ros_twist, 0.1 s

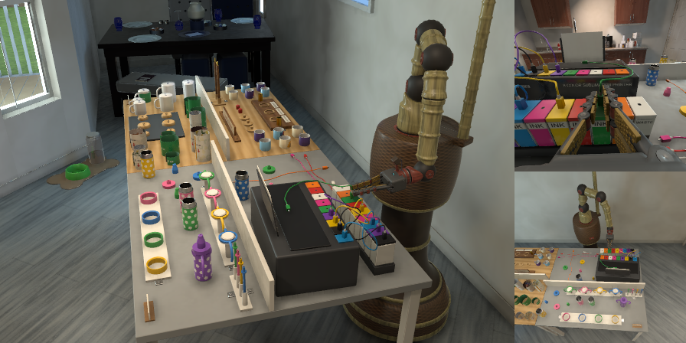R 538 118 157, 90 -42 -16, -42 -91 0, 11. Base. Camera 1840 1163 1102, -55 -69 -47, -78 63 -1

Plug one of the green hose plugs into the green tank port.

twist: {linear: {x: -0.002, y: 0.000, z: -0.021}, angular: {x: 0.00, y: 0.00, z: 0.00}}
gripper: {position: 0.000}
cmd_vel: {linear: {x: 0.000, y: 0.000}, angular: {z: 0.00}}
